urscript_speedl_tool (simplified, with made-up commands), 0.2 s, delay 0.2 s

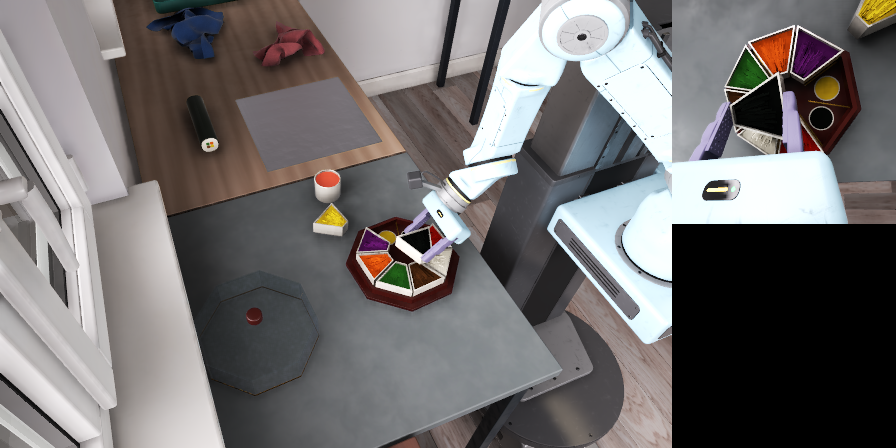R 152 776 640, -66 70 -26, -38 -1 93, 57. Base. Camera 865, 0 76 65, 100 -1 0

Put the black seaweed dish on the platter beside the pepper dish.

speedl(in_tool([-0.028, 0.077, -0.026, -0.51, 0.04, 0.49]), a=5)
rq_move(74)
set_base([0.000, 0.000, 0.00])
